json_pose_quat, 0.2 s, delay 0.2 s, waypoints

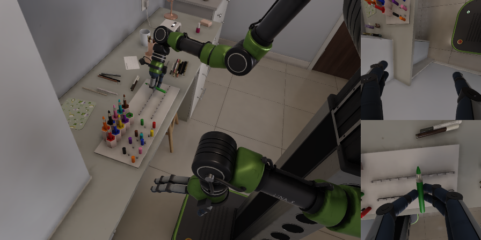R 529 -304 84, 6 -7 -100, -1 -100 7, 7, tips 0 -13 145, 12 12 147, -12 11 147. L 246 221 206, 47 0 -88, -88 0 -47, 126, tips 0 75 145, 12 -74 147, -12 -74 147. Base. Camera 230 463 785, 13 -65 -75, -95 -31 11
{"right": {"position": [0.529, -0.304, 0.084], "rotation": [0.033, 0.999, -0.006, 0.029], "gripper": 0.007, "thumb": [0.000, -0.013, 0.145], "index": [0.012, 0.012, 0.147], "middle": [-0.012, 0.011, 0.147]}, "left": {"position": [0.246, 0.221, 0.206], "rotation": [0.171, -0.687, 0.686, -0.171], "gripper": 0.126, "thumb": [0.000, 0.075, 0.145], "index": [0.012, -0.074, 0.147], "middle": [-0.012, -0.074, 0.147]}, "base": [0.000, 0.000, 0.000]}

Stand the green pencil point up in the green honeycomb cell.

{"right": {"position": [0.529, -0.209, 0.144], "rotation": [0.017, 0.923, -0.003, 0.385], "gripper": 0.000, "thumb": [0.000, -0.003, 0.141], "index": [0.012, 0.004, 0.144], "middle": [-0.012, 0.003, 0.143]}, "left": {"rotation": [0.167, -0.688, 0.686, -0.169]}, "base": [-0.001, 0.000, 0.000]}
